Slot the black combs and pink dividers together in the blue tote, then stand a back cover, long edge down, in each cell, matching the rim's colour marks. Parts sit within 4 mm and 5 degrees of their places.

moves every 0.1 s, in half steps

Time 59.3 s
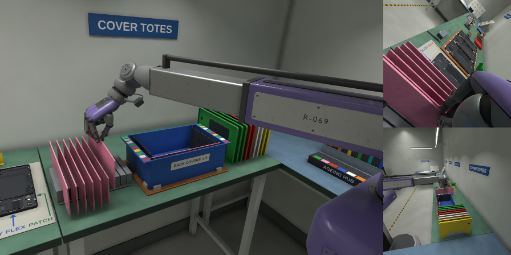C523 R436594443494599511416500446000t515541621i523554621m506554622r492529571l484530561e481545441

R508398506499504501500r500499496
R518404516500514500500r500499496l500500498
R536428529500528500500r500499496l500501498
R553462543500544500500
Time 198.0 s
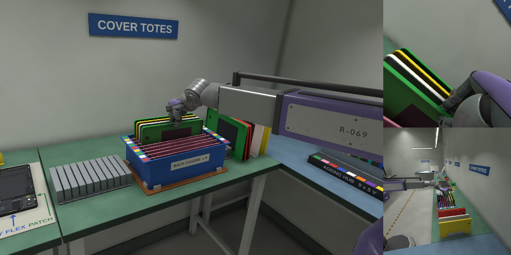C523 R494593478498596528456474586000t514541621i524553621m506554622r492529565l483531557e529550424

R503500500t500504499i500499500m500498499r500500499l500500501
Rt500499500i500501500m500501500r500500501l500500501
Rr499500500l501500500
Rt500499500m500501500r500500499l501500500
R503500497t500499500i500501500r500500499
R504498496t500497500i500503501m500503500
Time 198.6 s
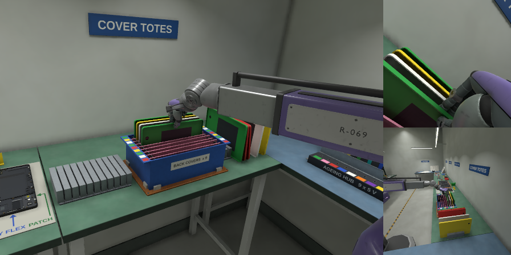C523 R494593478498596528456474586002t514539622i524555621m506556623r492529565l483531556e529550424

Rt500494500i500507502m500506500r500500503l500499504
R506496497t501496500i500506501m500505500r500501505l500499506
Rr500501505l499501509
Ri500501500l500501506
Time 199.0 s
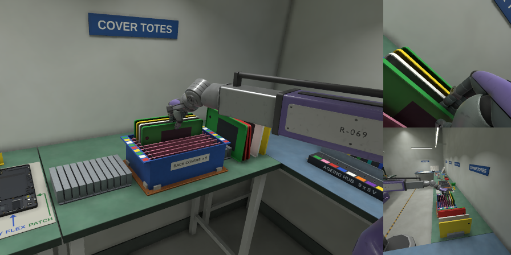C523 R495593477498596528456474586012t515535622i524561622m507561623r492529571l482531563e530550423

Rr499501503
Rr499501503l500501502
Rr499501503l500501502
Rr500501503l500501502
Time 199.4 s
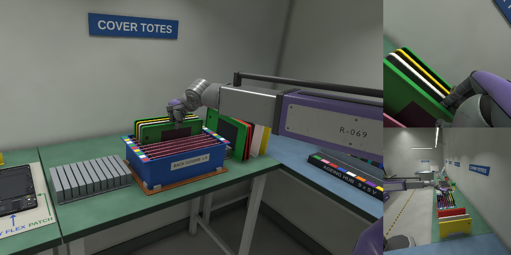C523 R495593477498596528456474586012t515534622i524561622m507562623r491531575l482532566e529550424

Rr500501503l500501502
R503490497l500501502
R504476496r500500502l500500504
R511462500499506499500t500501500m500498500
R522450512497516500500t500502500i500502501m500499500
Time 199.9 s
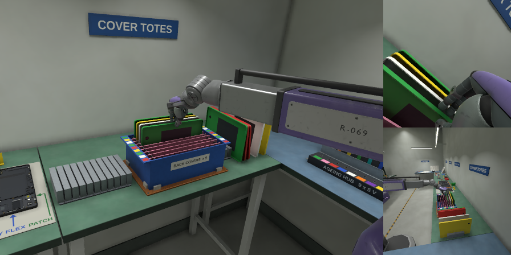C523 R495589477498596528457474586012t515535622i524561622m507561623r491531578l482532570e530546423

R539454526496530501500t501507498i499499500m500497499r500500498l501500499
R556472540494544503500t500500501i500499500m500499500r500500499l500500501
R569490548493552501500t500501500i500499500l500500501
R573498552492556500500t499497501i500499500
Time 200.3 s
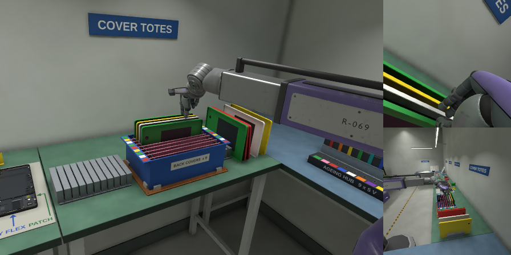C523 R505584484504597523482478596008t515537622i524561623m507559623r491531578l482532570e530540428

R573498552492558500500i500499500m500501500
R574498553493558501500
R573498552493558501500t500499500
R574498553492558500500
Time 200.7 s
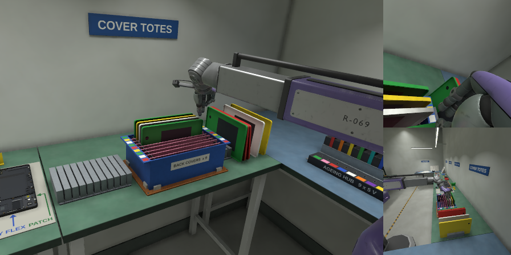C523 R520584494510598515520483597010t515536622i524560622m507560623r491531578l482532570e529538440

R574500553492558500500
R574500553492558500500
R574500553492558500500
R574498553492556500500
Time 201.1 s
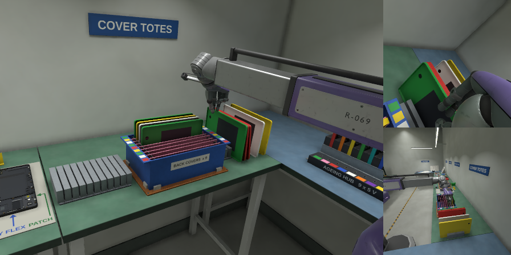C523 R534584504513599504557489582010t515535622i524560622m507560623r491531578l482532570e530537457

R573502552493556501500
R567510546493552501500
R555520539493542501500
R532528522494524500500
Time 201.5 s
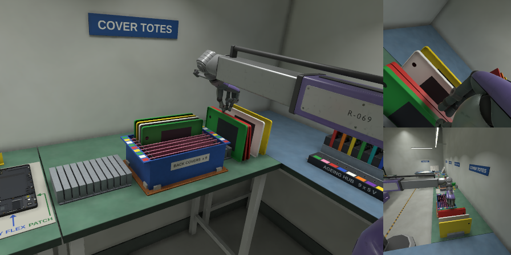C523 R547586514511599494581494558010t515535622i524560622m507560623r491531578l482532570e534537476

R514526509499510499500
R506514500
hold
hold
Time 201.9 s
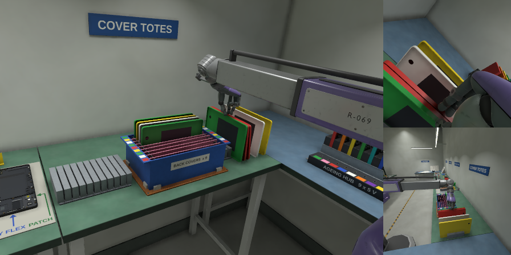C523 R549590515512599493584494554010t515535622i524560622m507560623r491531578l482532570e535541478

hold
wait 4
R501486499
R501474499
R506466503506500492500
